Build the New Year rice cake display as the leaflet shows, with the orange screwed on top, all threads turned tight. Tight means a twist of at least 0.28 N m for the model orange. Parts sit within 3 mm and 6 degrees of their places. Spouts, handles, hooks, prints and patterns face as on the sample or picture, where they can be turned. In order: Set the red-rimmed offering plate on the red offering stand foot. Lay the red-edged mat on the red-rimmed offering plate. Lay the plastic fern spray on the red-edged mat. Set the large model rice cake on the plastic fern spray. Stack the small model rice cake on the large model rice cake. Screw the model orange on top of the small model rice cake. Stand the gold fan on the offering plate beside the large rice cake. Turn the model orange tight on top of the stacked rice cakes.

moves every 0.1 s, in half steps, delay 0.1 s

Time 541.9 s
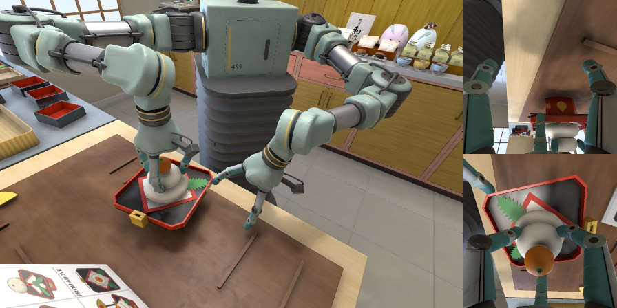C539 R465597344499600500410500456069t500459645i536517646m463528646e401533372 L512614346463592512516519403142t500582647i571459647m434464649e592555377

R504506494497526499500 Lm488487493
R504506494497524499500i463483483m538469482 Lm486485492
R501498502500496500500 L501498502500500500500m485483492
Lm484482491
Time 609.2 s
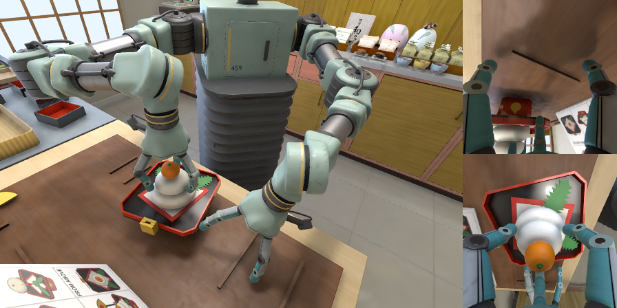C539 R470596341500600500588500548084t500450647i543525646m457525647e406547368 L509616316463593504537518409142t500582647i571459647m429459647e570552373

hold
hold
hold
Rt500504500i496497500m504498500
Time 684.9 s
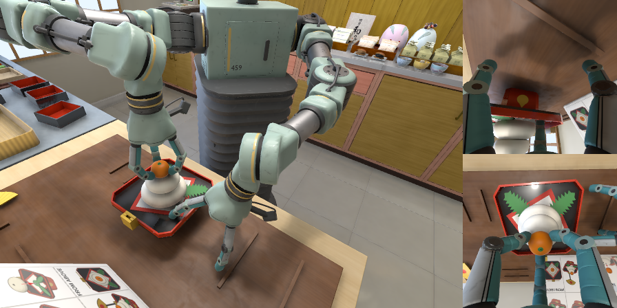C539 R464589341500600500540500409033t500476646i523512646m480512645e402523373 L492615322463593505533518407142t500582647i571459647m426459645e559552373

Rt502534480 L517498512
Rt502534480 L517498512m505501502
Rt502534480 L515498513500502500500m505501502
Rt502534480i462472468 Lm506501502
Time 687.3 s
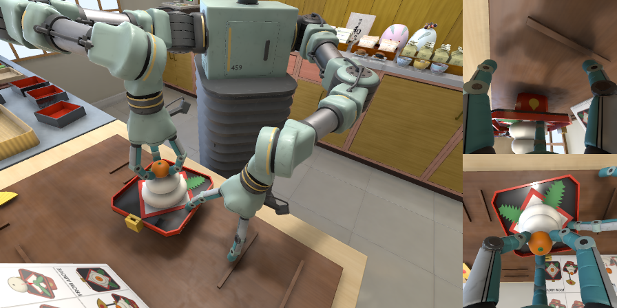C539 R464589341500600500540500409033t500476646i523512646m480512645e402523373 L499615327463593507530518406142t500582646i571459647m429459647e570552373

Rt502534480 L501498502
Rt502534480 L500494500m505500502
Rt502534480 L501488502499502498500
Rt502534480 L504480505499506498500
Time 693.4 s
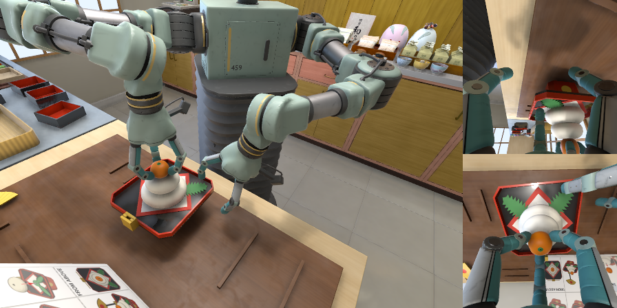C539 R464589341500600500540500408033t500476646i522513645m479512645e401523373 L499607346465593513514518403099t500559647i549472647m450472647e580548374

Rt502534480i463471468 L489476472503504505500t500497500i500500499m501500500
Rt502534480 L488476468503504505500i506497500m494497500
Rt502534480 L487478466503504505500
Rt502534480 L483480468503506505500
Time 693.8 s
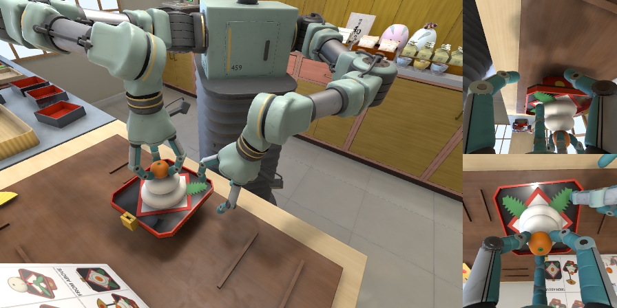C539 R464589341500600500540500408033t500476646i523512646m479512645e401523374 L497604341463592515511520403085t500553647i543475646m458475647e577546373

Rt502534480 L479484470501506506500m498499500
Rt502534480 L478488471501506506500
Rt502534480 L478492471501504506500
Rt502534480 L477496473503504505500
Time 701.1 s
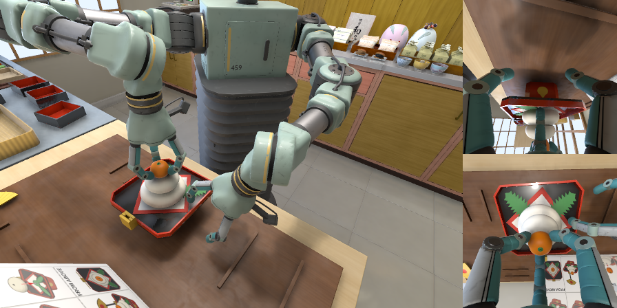C539 R464589341500600500540500408033t500476646i523512646m480512645e401523374 L493610328458588520504523403094t500555647i548473647m451473646e561551373

Rt502534480 L475468518
Rt502534480 L476482515
Rt502534480 L482494513
Rt502534480
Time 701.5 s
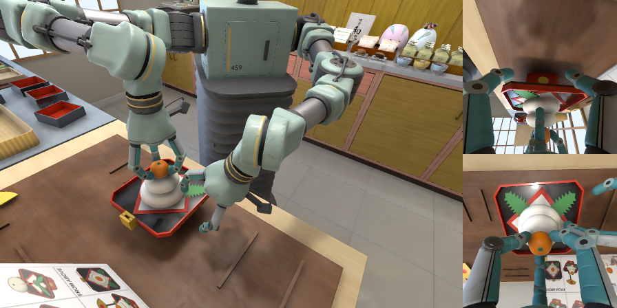C539 R464589341500600500540500408033t500476646i523512646m480512645e401523374 L489605331458588520504523403094t500555647i548473647m452472647e560548373

Rt502534480
Rt502534480 L500498504
Rt502534480
Rt502534480
Rt502534480
R502506504500508500500t502534480 L502498504
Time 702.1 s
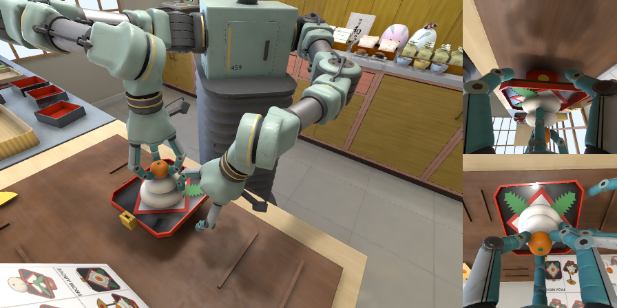C539 R464589341500600500540500408033t500476646i523512646m480512645e401523374 L487605331458588520504523403094t500555647i548473647m452472647e559548373

R502506504500524500500t502534480 L499502503
R502506504500552500500t502534480 L497506503
R502508504500582500500t502534480 L498508505
R502508504500610500500t502534480e500516496 L500510504
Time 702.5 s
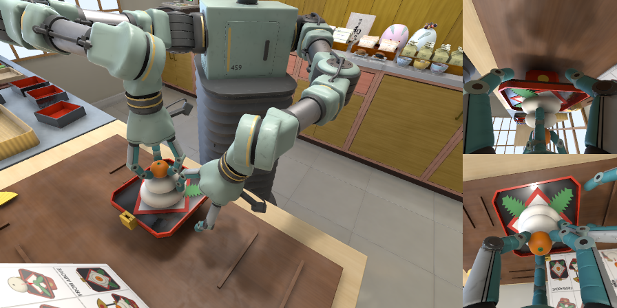C539 R463589341500600500525500403033t500476646i523512646m480512645e401524373 L487606331458588520504523403094t500555647i548473647m452472647e558548373

R502506504500632500500t502534480e502518495 L500512504
R502506504500644500500t502534480 L500516504
R502506504500650500500t502534480 L498520505m501501500
R503506503500652500500t502534480 L498522505
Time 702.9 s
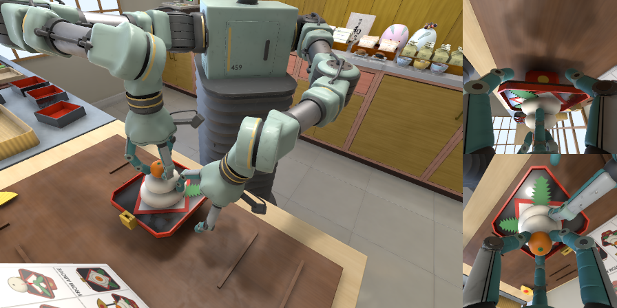C539 R464589341500600500456500410033t500476646i523512646m480512645e401526373 L487606331456588520503524403096t500555647i548473647m450471646e558549373

R503506501500652500500t502534480 L498524505m503502501
R503506501500652500500t502534480 L498526505m505503502
R504506500500652500500t502534480 L496526506
R504506500500652500500t502534480 Lm508504503
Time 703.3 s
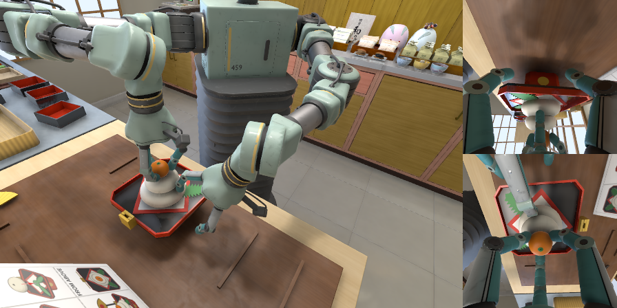C539 R464589342500600500404500472033t500476646i523512646m480513645e401529373 L487608331455587520503524403098t500555647i548473647m446470645e559550373

R504506498500654500500t502534480 L494522507m510505503
R504506498500654500500t502534480i462471467m528480480 Lm512506503
R504506498500652500500t502533480e504520494 Lm514507504
R503506497500652500500t502533480m528479480 Lm515508504
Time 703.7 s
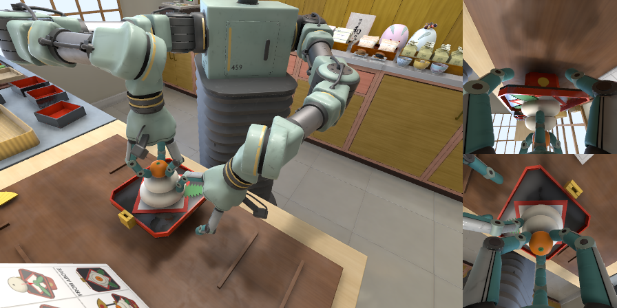C539 R464589342500600500416500554033t500477646i524512646m481514645e401533372 L488608331453586521503525403099t500555647i548473647m445469645e559551373

R503506497500652500500t502533480 Lm517509503
R503506497500646500500t502533480i461472467 Lm518509503
R501506497500634500500t502533480i460473467m526477480 Lm519509502
R501506497499618498500t502533480i458475467 Lm521510502
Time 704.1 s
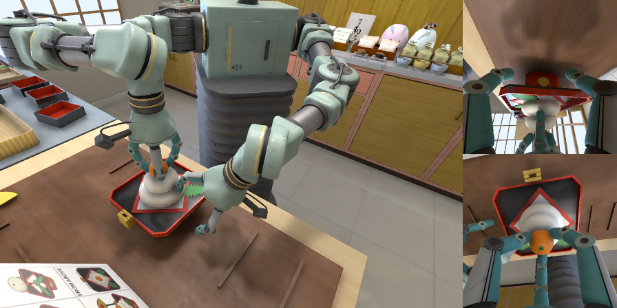C539 R464589342500600500481500598033t500477645i527509646m484515644e401535372 L487608331453586521503525403099t500555647i548473647m445470646e559551373

R499506498499604498500t502533481m523475481 Lm522510502
R499506498499596498500t502533480i456478467m522474480 Lm524511501
R500506500500590500500t502533480 Lm525511501
R500506500502580499500t502533480m522473480 Lm513506500
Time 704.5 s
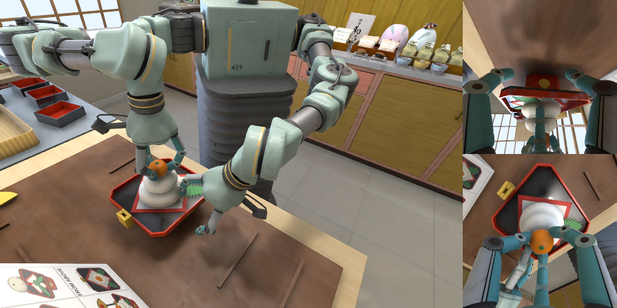C539 R464589341500600499538501593033t500476645i528508646m486515644e401538372 L487610332455587521503525403088t500555647i548473647m460476648e559551373

R500506504502562499500t502534481i455479468 Lm492496500
R500506504502546499500t502534480m522472479 Lm489495499
R500506504500536500500t502534480i455480467m521471479 Lm487494499
R502506504500532500500t502534480i455480467 Lm490495499
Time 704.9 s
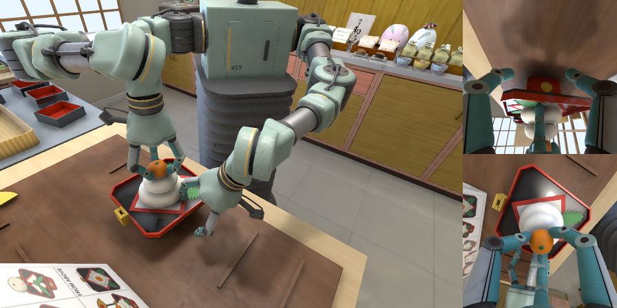C539 R464589341500600500566500575033t500476646i527509646m485514644e401540371 L487611331457588520504524403088t500555647i548473647m460476647e558552374

R502506504500532500500t502534480 Lm490494499
R502506504499532498500t502534480 Lm490494499
R503506503499532498500t503534480i454481467m522471478 Lm489492499
R501498502500496500500t503534480m522470478 L502498504m489492499
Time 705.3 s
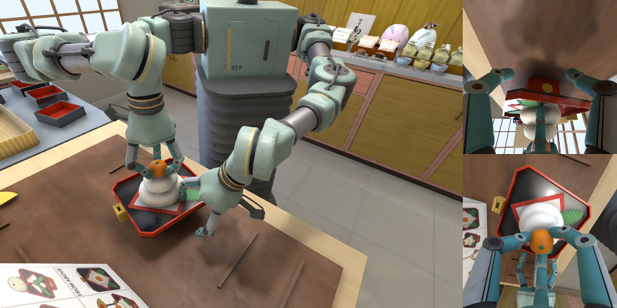C539 R464589341500600500577500564033t500476646i528508646m485514644e402541371 L487611331458589519504523403091t500555647i548473647m456476646e558551374

Rt503534480 Lm489491499
Rt503534480i454481467m522470478
Rt503534480i454479466 Lm490491500
Rt503534480i455478465
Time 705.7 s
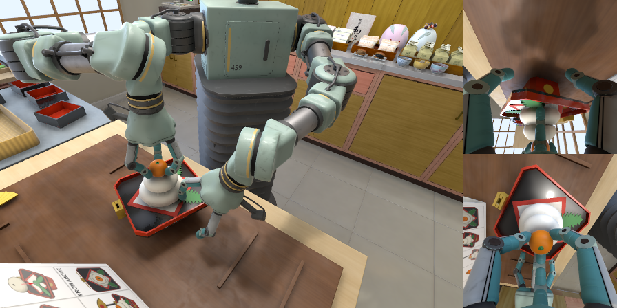C539 R463589341499600501574500567033t500476646i525511646m482512645e402541371 L488611331458589519504523403093t500555647i548473647m453474646e558551374

Rt503534480
Rt503534480i456478466m526472477 Lm491491500
Rt503534480
Rt503534480 L499496507m492490499
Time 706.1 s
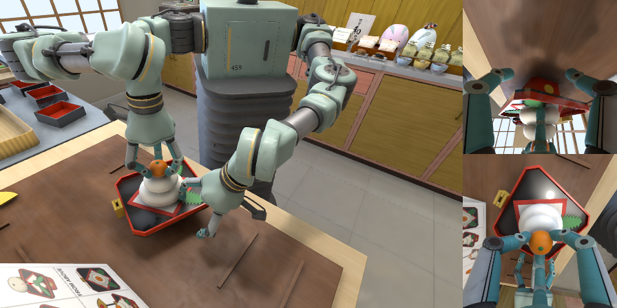C539 R463589341499600501574500567033t500476646i524512646m481511645e401541371 L488611331458588519504523403094t500555647i548473647m452474647e558551373

Rt503534480i457477465 L505494502
Rt503534480 L508490498
Rt503534480i457477465 L510484498
Rt502534480 L510468502500498500500
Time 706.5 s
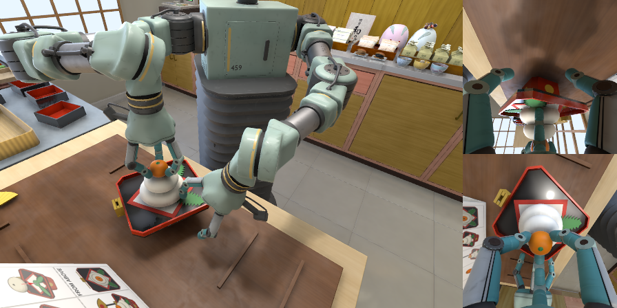C539 R463589341500600500574500567033t500476646i522513646m479511645e401541371 L489611330458588520504523403096t500555647i548473647m450469646e558551373

Rt502534480i458475464 L510450511499492498500
Rt502534480m530475476 L512434525498478496500m496497500
Rt502534480i462473465m532477476 L518428544497464495500m502503501
R502498504t502534480i465471466m535480477 L520434563497448495500m506506501
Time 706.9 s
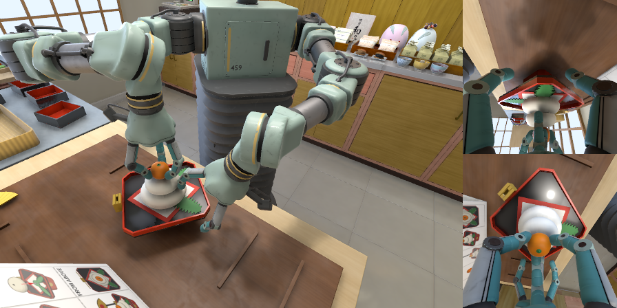C539 R464589341500600500574500567033t500476646i515516645m473506645e401541371 L490603331458589517511523403101t500555647i548473647m445465646e562547373

Rt502534480i467470466m536482477 L517444580497436495500m506506501
Rt502534480i467469466 L506460585500430496500m505504500
Rt502534480i467468466m537483477 L495474584502432499500
Rt502534480m537484477 L485484568503442501500
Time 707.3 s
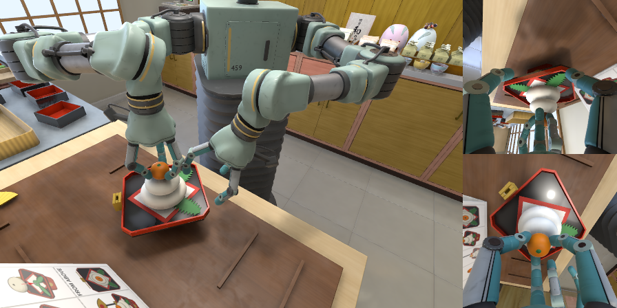C539 R464589341500600499575501567033t500476646i515516645m473506645e401541371 L492595342458591500543520412095t500555647i548473647m451471647e579542373

Rt502534480i468468466 L480492547501458502500
Rt501534480i468467466m538485477 L481496526
Rt501534480i469467466m538486477 L488498512500488500500
Rt501534480i470466467
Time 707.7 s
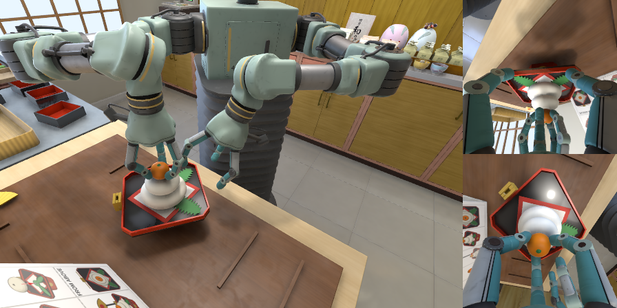C539 R464589341500600499575501566033t500476646i516516645m473507646e401541371 L489594349458591491562521424094t500555647i548473647m452472647e582540374

Rt501534480i470466469m539487477
hold
Rt501534480i470466467
Rt501534480i469465466m539488477 L502498499500504500500
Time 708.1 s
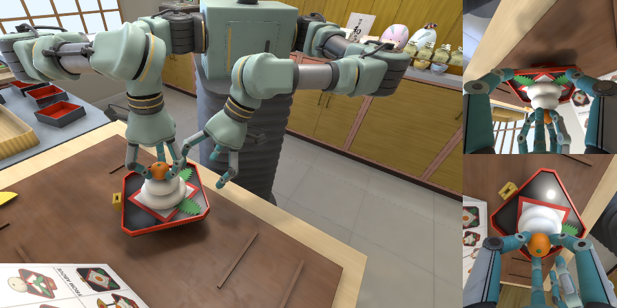C539 R464589341500600499575501566033t500476646i517515645m474507646e401541371 L489594349459591490563521425094t500555647i548473647m452472647e581540374

L502498477502518499500
Rt501534480m540488476 L503498454501532497500
L494500454501532497500
Ri470465467m540489476 L485504472
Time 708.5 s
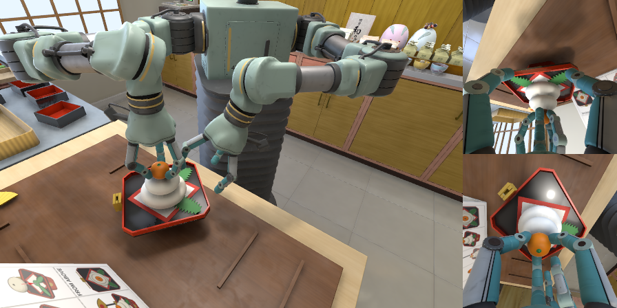C539 R464589341500600500575500566033t500476646i518514645m475508646e401541371 L489594345459591495555521419094t500555647i548473647m452472647e580540373

L480506490
L482508499
L489508501
R503500501 L494510501
